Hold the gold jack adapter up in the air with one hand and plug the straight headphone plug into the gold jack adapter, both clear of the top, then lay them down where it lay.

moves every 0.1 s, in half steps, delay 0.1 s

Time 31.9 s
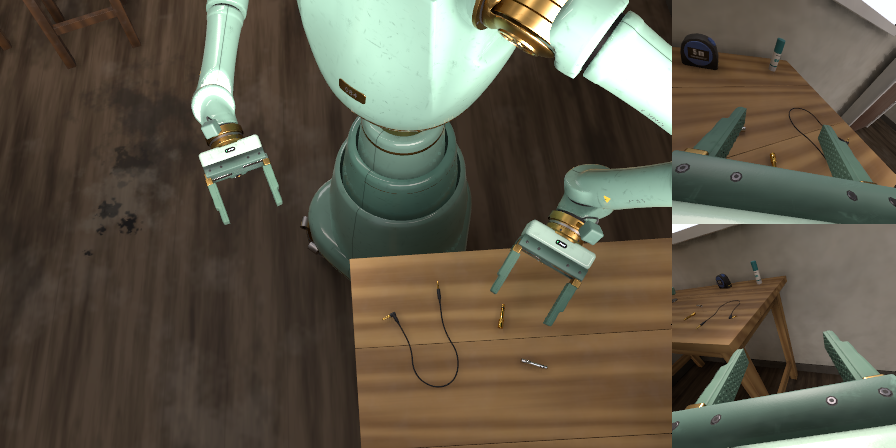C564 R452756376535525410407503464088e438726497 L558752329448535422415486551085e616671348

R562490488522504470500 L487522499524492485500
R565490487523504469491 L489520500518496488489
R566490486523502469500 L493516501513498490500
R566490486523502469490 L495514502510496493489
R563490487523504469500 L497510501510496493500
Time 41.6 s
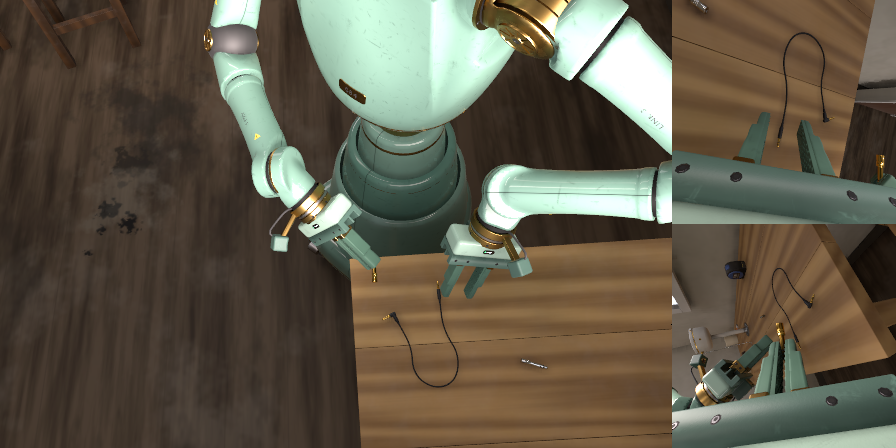C564 R501751349567551446449584517005e441723447 L534762341473587458405470499033e612687350

R493498501501498503500 L480514506498500466500
R496500500499498502500 L484510497497500468500
L490510493496498474500
L494510495497498481500
R499498502 L497510497499498488500
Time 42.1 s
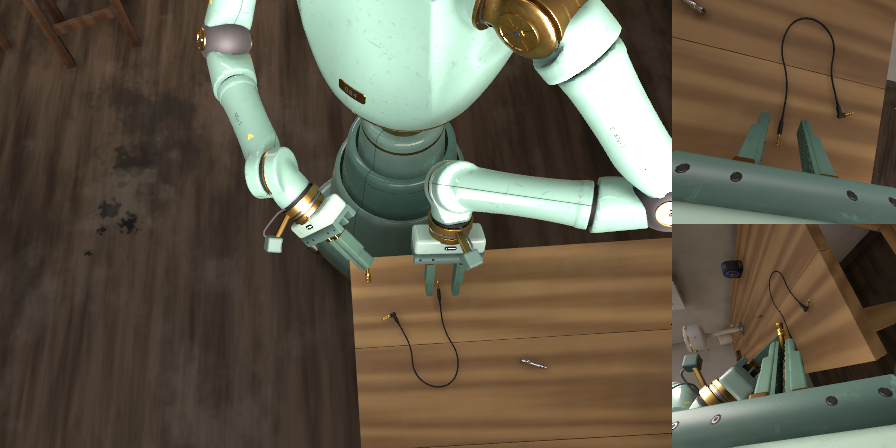C564 R499751349567553448447583516005e440722446 L530766341498589455400497498033e600704351

hold
hold
hold
hold
L500500500500500500491
L501508498
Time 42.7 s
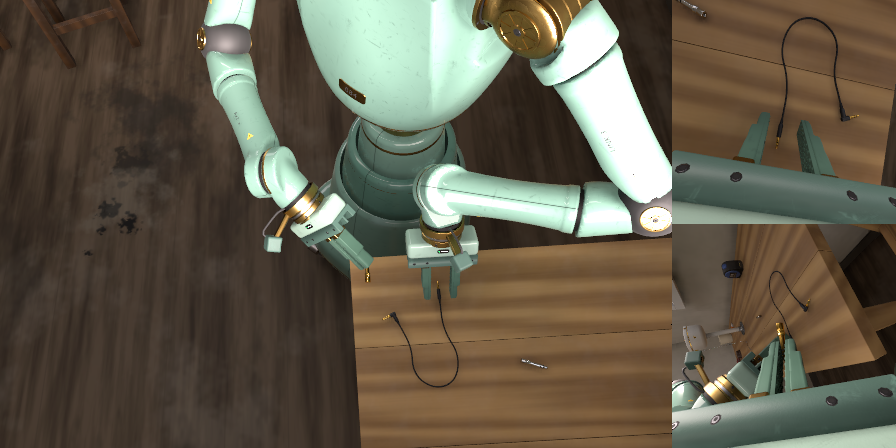C564 R499751349567553447447583516005e439722447 L530767341501589454400500498028e599705351

L502518496
L503524499
L503522499499498502500
L502516501
L500512500
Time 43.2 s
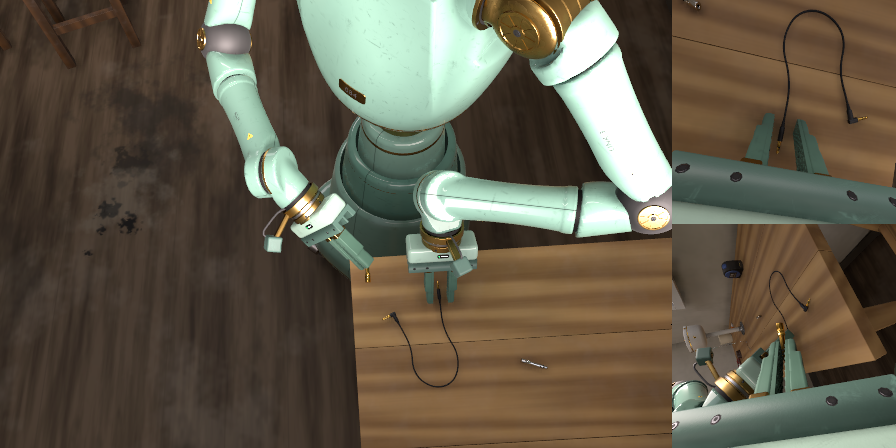C564 R499751349567553447447583516005e439722447 L530772340501589454400500497024e599706353

L499506502
hold
L500504500503500499500
L500502500503500499476
hold
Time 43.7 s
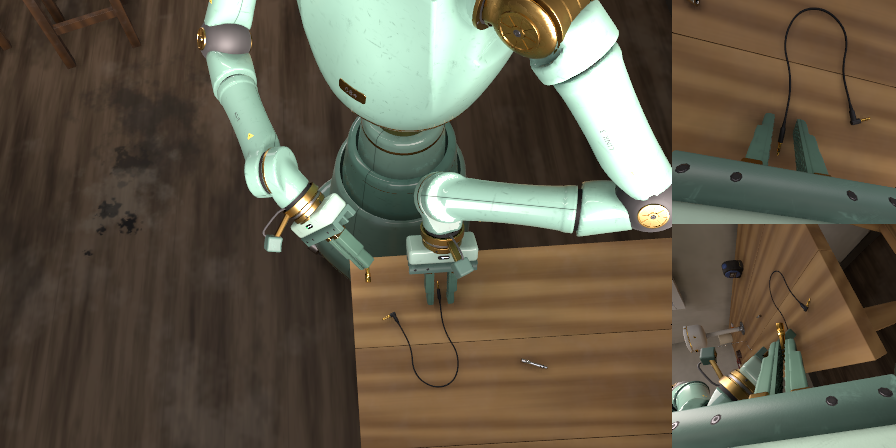C564 R499751349567553447447583516005e439722447 L530772340501589454400499497024e599706353

hold
hold
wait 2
R512502497497496501500 L501486498498498504500
R524504495495494502500 L502472495497496512500
R529506493492492503500 L501462487496494524500
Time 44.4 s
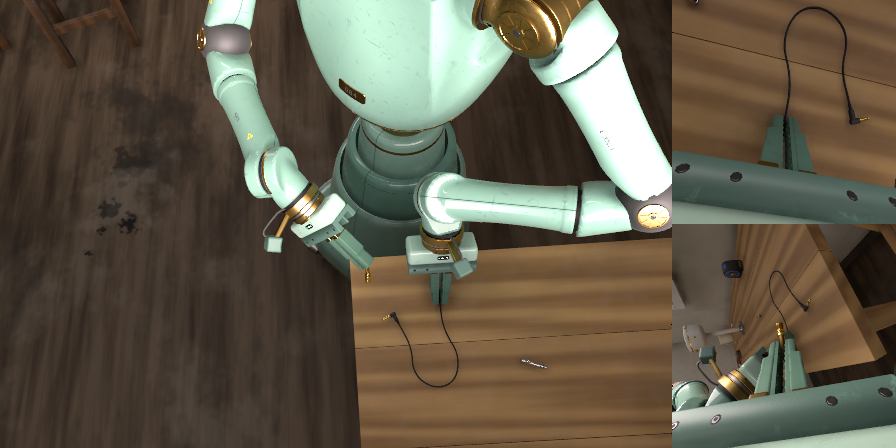C564 R500751349567552448447583515005e440722446 L530772340500589454400499496005e599706353

R531506494491490505500 L499462482494490532500
R531506494491488505500 L498466475493490536500
R528506495492488503500 L498470471492490538500
R528506495492490503500 L499474467494490539500
R528506495490490502500 L499478467494488537500
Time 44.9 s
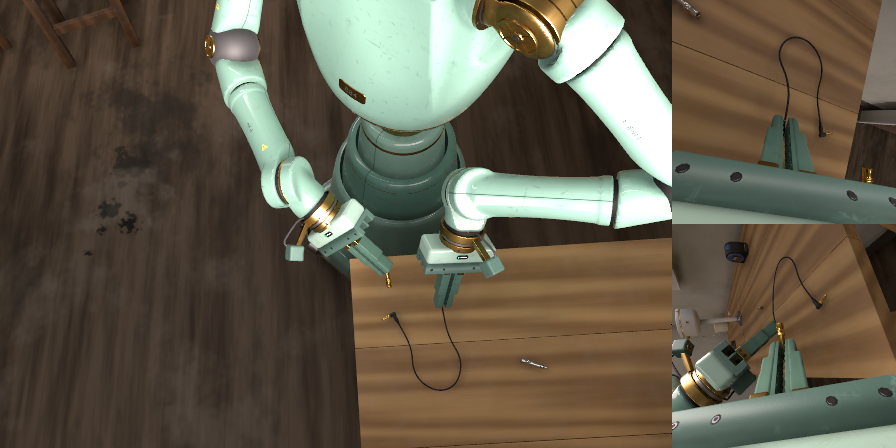C564 R508753347570551451443582503005e444722442 L530762335480584449405471489005e609695353

R528506495489488504500 L499480467493488536500
R527506494491488505500 L499480469492490538500
R527504494492490503500 L497482472492490538500
R527504494492490503500 L496484479493490536500e513482506
R526506496492490503500 L497488488493490534500
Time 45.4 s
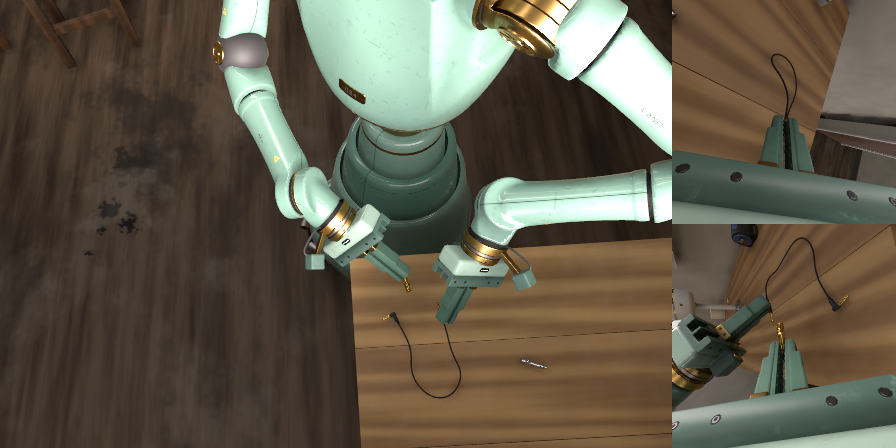C564 R516755345574549454441580490005e449721437 L529757326457568441424437483005e616684353

R522504495492490503500 L496490494495490531500
R521504496494492504500 L496492505495492522500
R520504496497494503500 L493494510496496514500
R514502498497498501500 L496498509
R504500500
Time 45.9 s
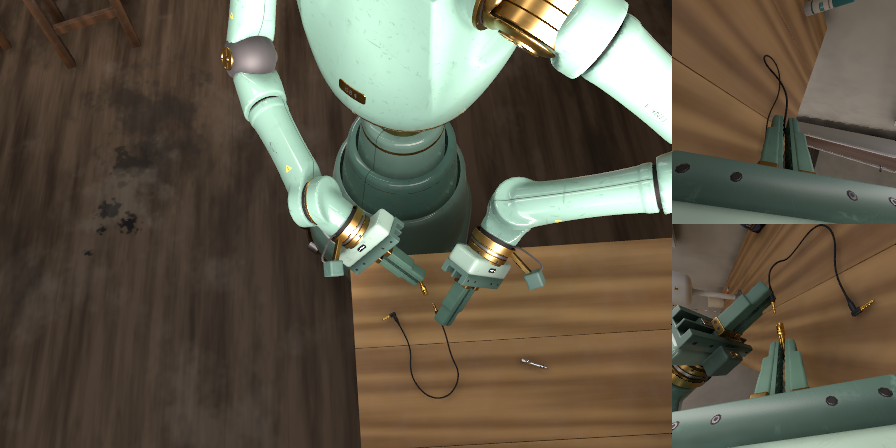C564 R522756344576549457440578481005e453720434 L528755326448556436440423481005e618686358

hold
hold
L499498502
L498500504
L497500507499502497500
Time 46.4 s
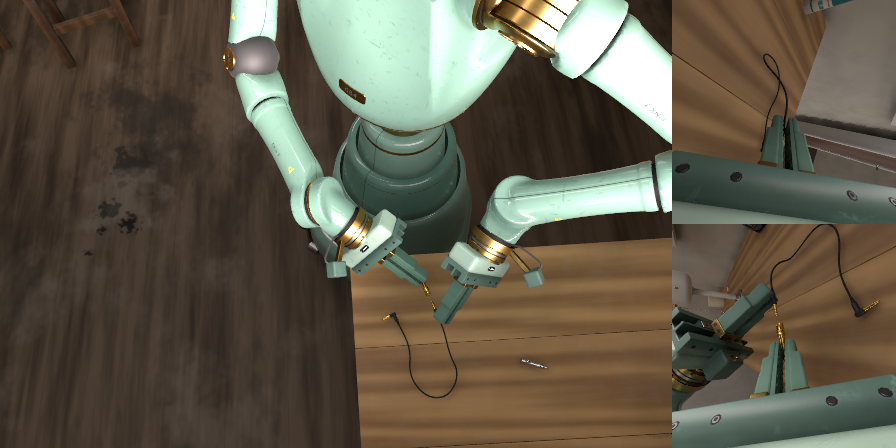C564 R522756344576549457440577481005e453720434 L528755326448556436440423481005e618686358

L496500509
L496500509
L496500509
L498500510
L498500510
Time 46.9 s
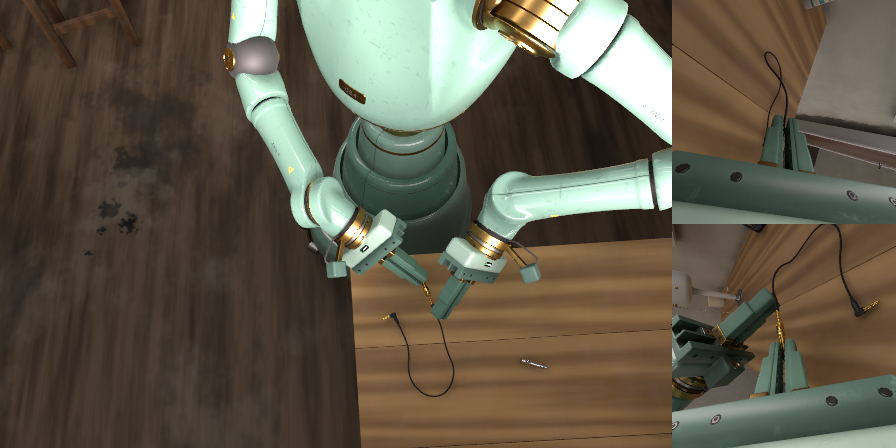C564 R522756344576549457440577481005e453720434 L527755329448557436439423482005e618688359

L498500510
L496498509
L497498512
L496498514
L495500515
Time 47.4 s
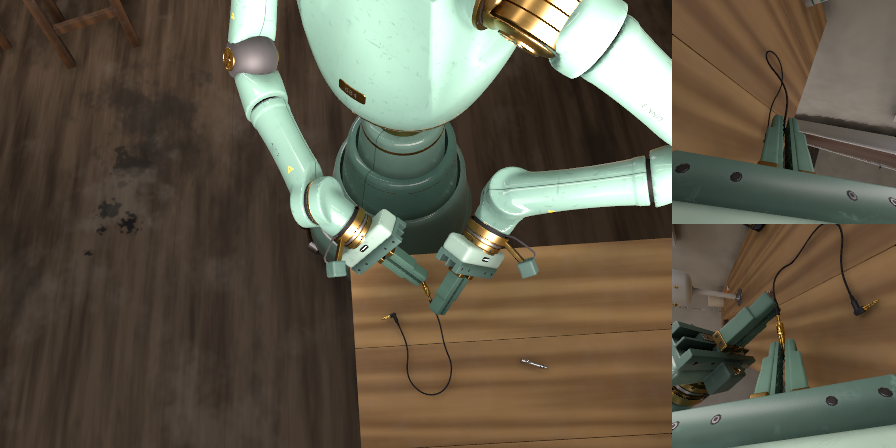C564 R522756344576549457440578481005e452720434 L526755331448556436439423482005e618690361

L496500514
L495498515500502500500
L494498517
L494498519
L493498521
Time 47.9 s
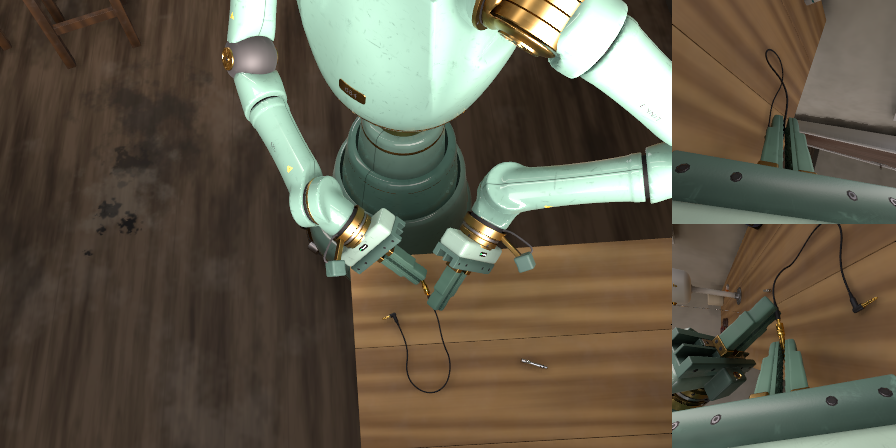C564 R522757345576549458440578481005e452720434 L525755332449556435438423483005e618692363

L495498520
L494500517
hold
hold
L498498514
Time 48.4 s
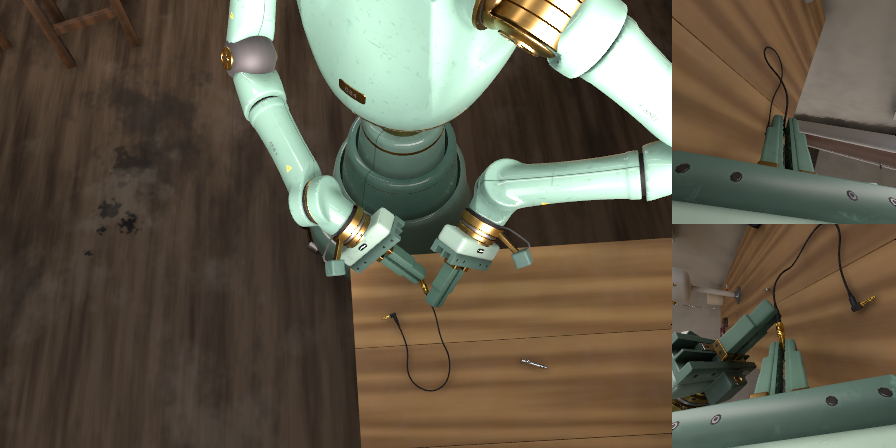C564 R521757345576549458440578482005e452720434 L525755333449556434438423483005e618693364

L499498513
L500498504
L503500497
L505500494
L504500491
L503500493
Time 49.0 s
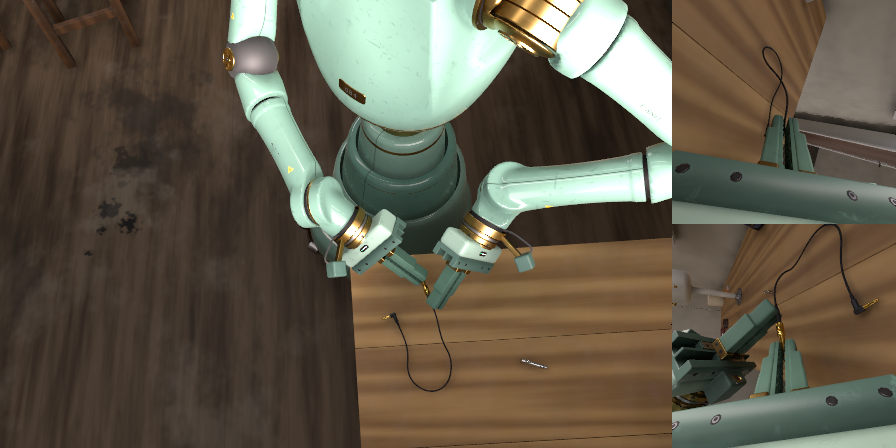C564 R522757344576549457440578481005e453720434 L526755332448556436439423483005e618690362

hold
hold
R499500502
R500500500500500500513
hold
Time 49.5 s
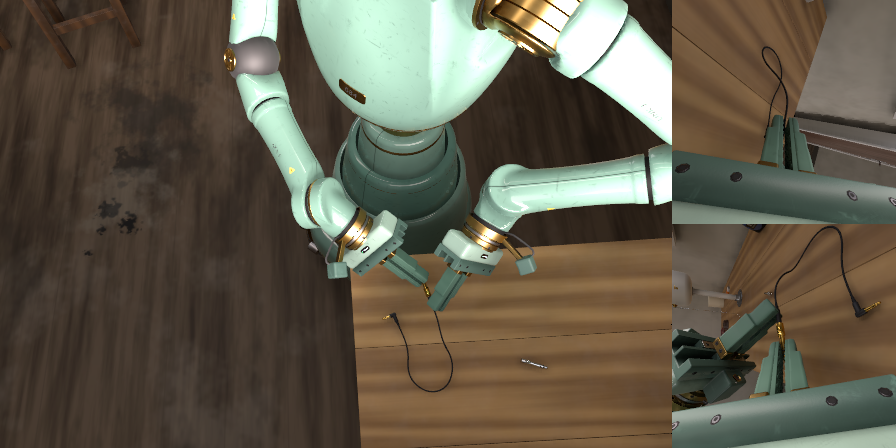C564 R522757343576549457440578481018e453720434 L526755331448556436438423483005e618690362

hold
hold
R497498501
R494494504
R488492508500500500503 L502500501
R479488513 L512504499500502496500
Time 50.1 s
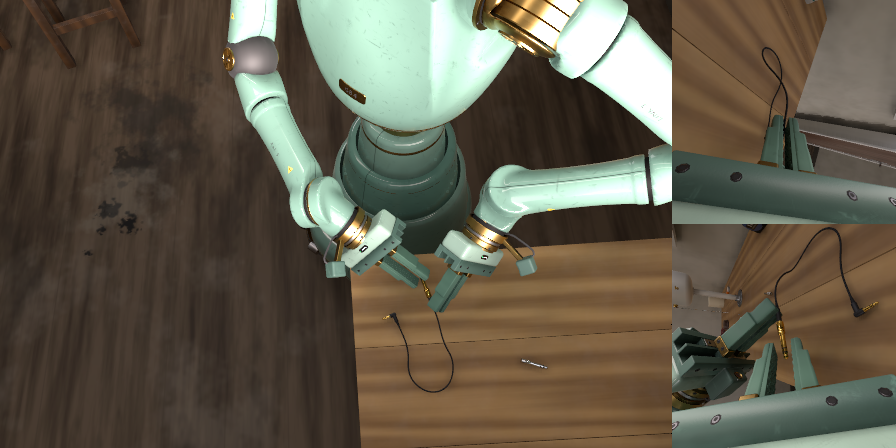C564 R521756344576549457440577481021e452720434 L526755331448556436438423483005e618690362

R473482516 L524508495500506491500
R469480519499500506500 L534510493500512480500
R469482519499500513500 L538512493502516470500
R472484518498498514500 L541514492502518466500
R475486517497498516508 L541514492502520466500
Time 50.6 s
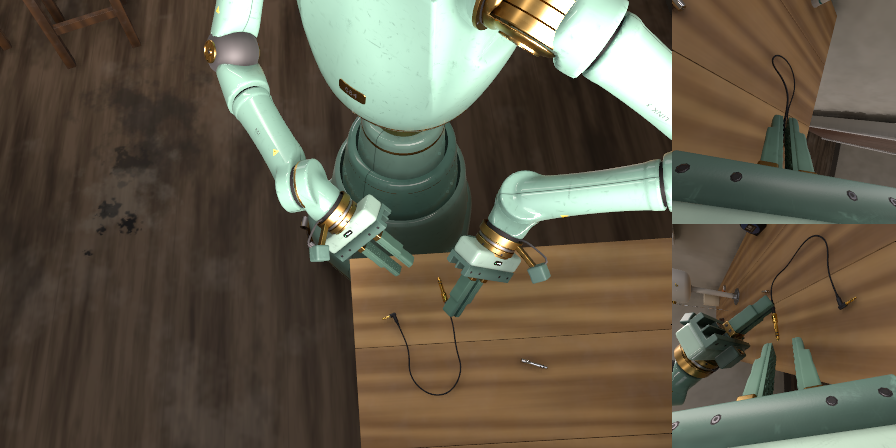C564 R514752348573553456435573481021e444720438 L533758330452565441425434489005e618681355

R479490517497500516500 L543512493500520465500
R482492516497500516507 L541512492500520465500
R483492514498500519500 L541514492502518466500
R485494513498500519507 L539516491503518464500
R487496514498500519500 L538518493503520464500
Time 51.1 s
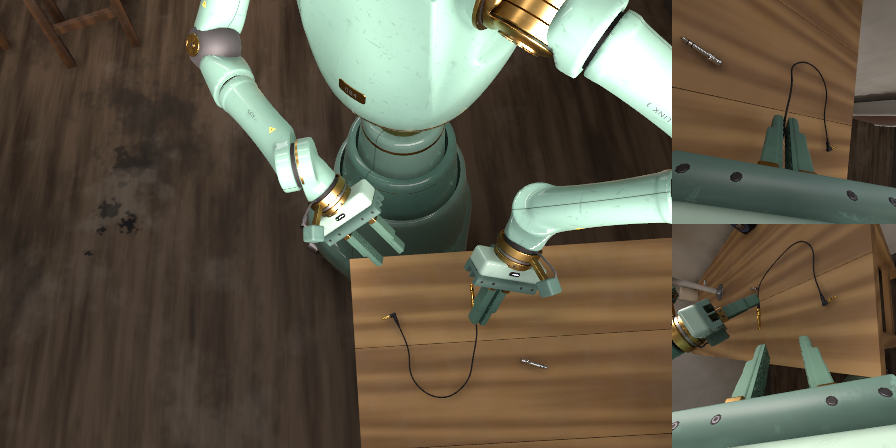C564 R508749353562564455423560479043e436717439 L545762327466580450407464505005e614668344

R487494514499500517507 L535518496502520466500
R488494512497500516500 L532520497500520465500
R487496510497500516500 L528520497501518468500
R492498507 L517514497501512478500
R498498504500500504500 Le494500493
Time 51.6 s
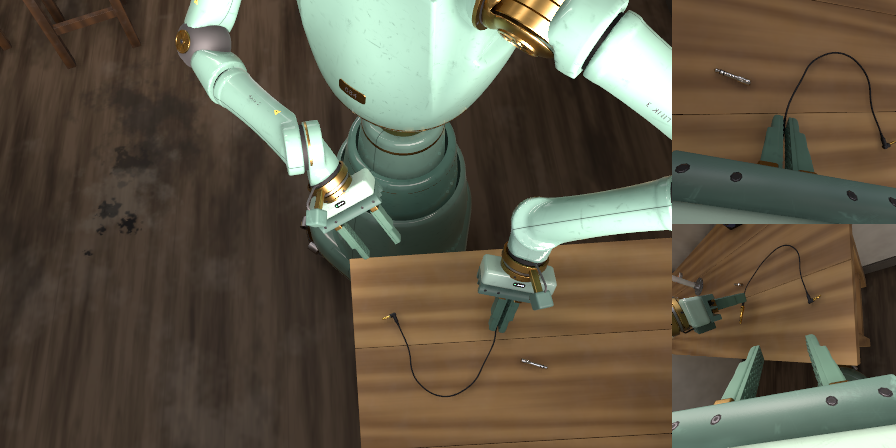C564 R505748355553571453415549478050e432715438 L552768326482587455403491521005e614669344

hold
Le492492490
hold
hold
Le493496492
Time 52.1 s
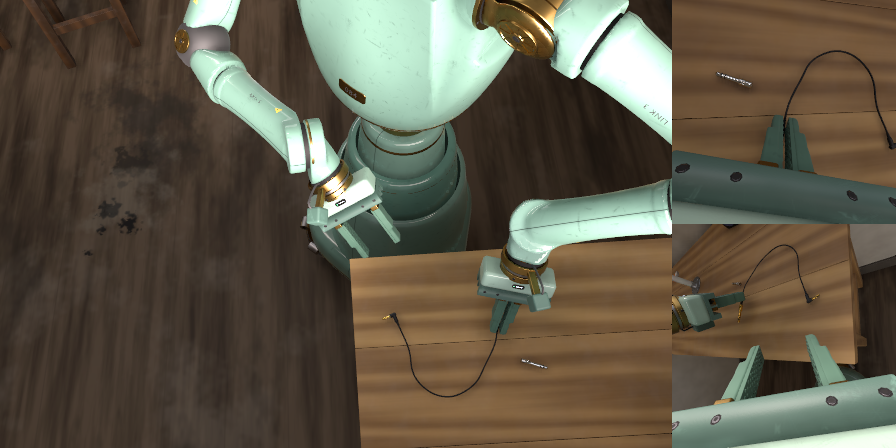C564 R506748356552571453415548478050e432714438 L552768326482587455403491521005e612668342

R497498503499500502505 L504504500501504494500
R493498506499500508500 L510512498501510483500
R490496508499500513505 L513520501502510481500
R491496509499500513500 L507520499500506489500e493516497
R494498508498500510500 L504514500
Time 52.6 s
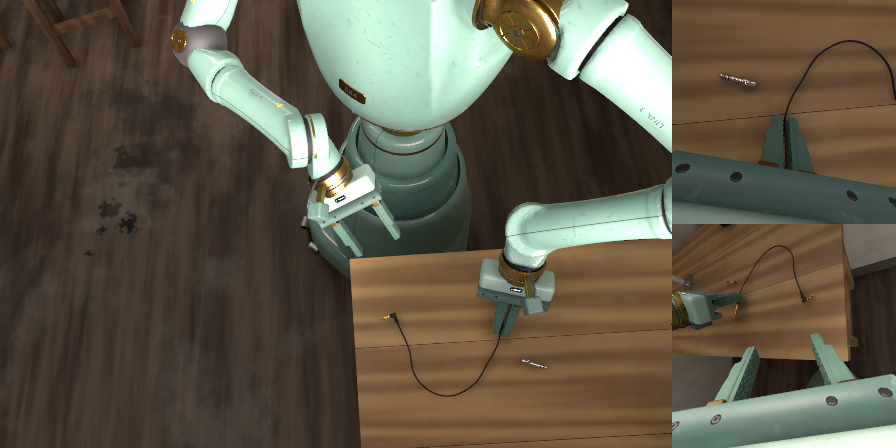C564 R504747357548574453412543478060e431713438 L554771326488589456404500527005e611670341

L502506501
hold
hold
hold
L500498500500500500517
hold
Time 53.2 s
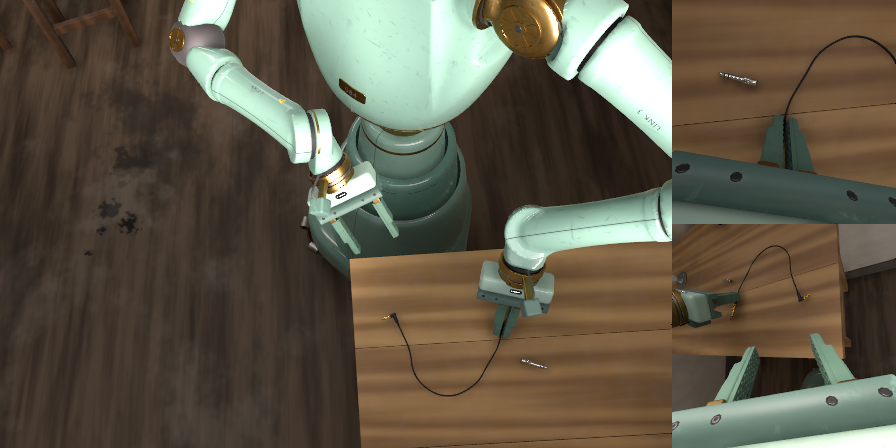C564 R503748357546575452411540478060e430713438 L554772326489589456404501527005e610671341

hold
L500500500
L500498500
L500496500497500501500
L498484499495500502500
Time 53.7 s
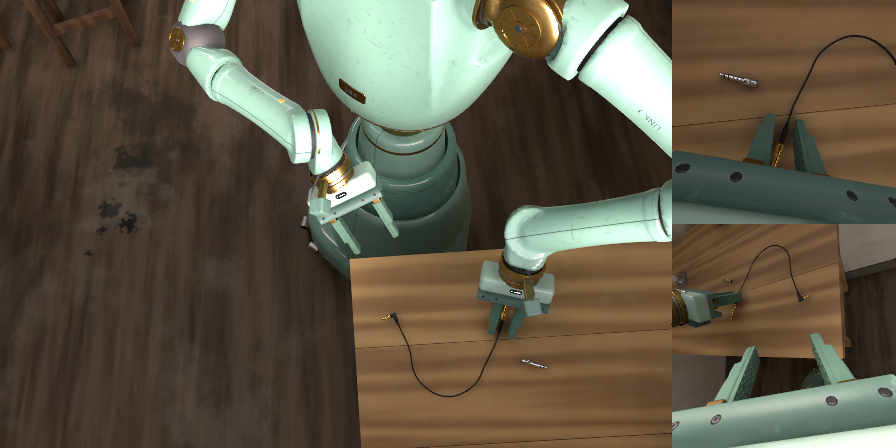C564 R503748357546575452411540478060e430712438 L554772326489589456404501527022e610671341

L498466499492500503503
L497446497486500502512
L494430493478500505500
L494426489473500507519
L491430485470500508500
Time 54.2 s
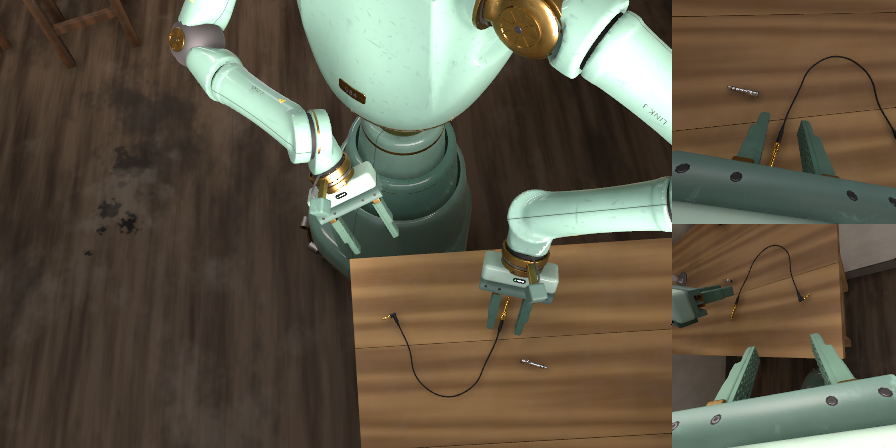C564 R503748357546575452411540478060e430712438 L554759325485582445404501527048e612663341

L491442485474500508507
L493458490480500504500
L496476494488500503500
hold
hold
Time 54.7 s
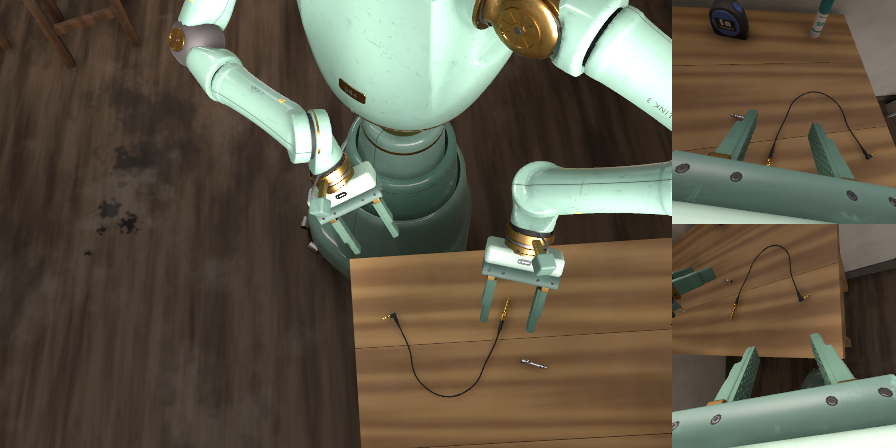C564 R503748357546575452411540478060e430713438 L552748322482571432404501527060e612660341

hold
hold
hold
hold
hold
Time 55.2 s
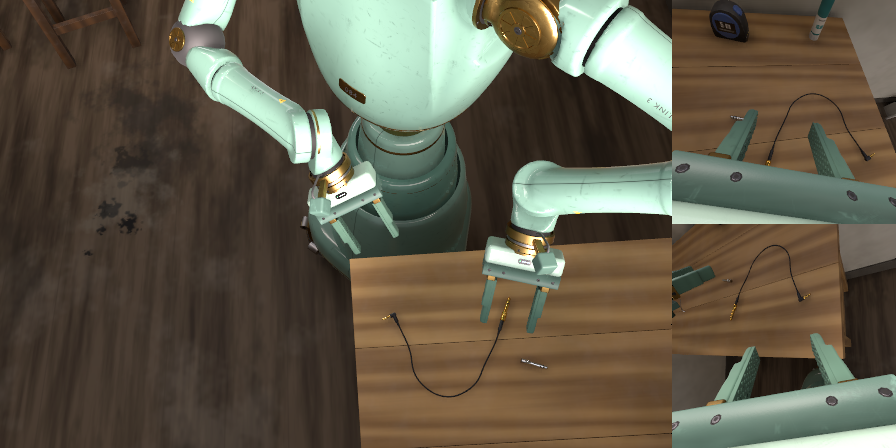C564 R503748357546575452411540478060e430712438 L552748322482571432404501527060e612661341

hold
hold
hold
hold
hold
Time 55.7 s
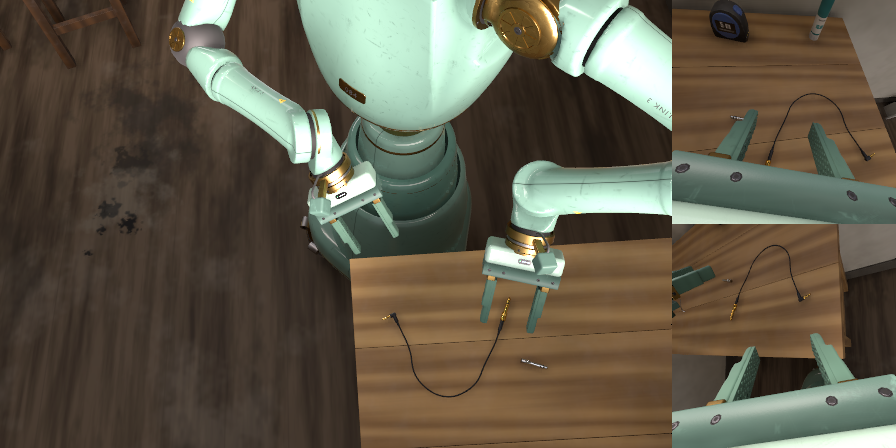C564 R503748357546575452411540478060e430712438 L552748322482571432404501527060e612661341

hold
hold
hold
hold
hold
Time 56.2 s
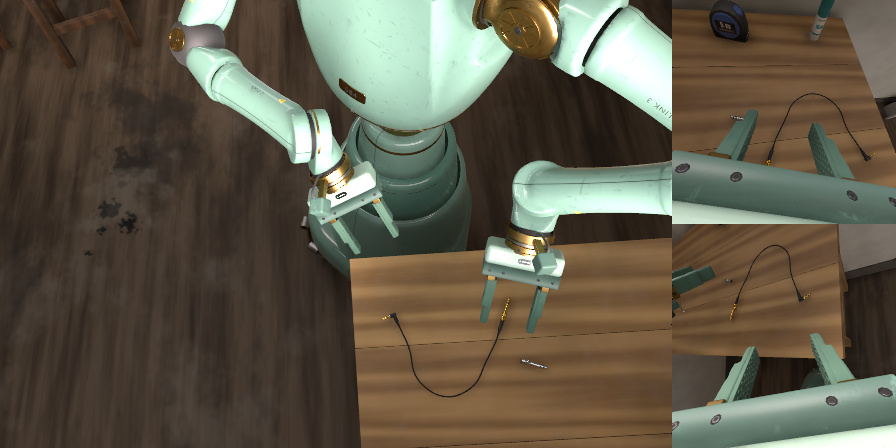C564 R503748357546575452411540478060e430713438 L552748322481571432404501527060e612661341

hold
hold
hold
hold
hold
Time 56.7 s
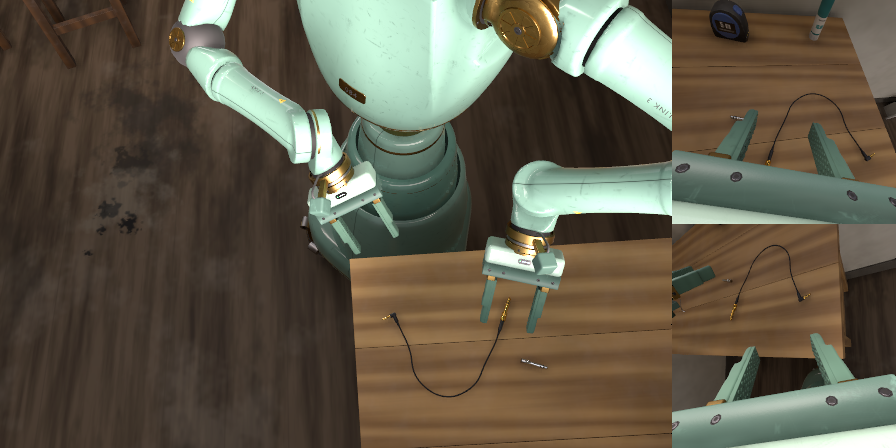C564 R503748357546575452411540478060e430712438 L552748322481571432404501527060e612661341

done
